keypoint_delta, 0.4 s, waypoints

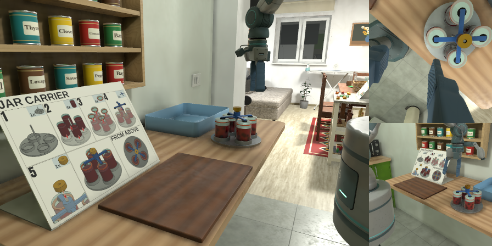R 267 129 1045, 0 100 0, 1 0 100, 63. Base. Camera 361, 0 25 97, 100 0 0

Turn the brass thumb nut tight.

done
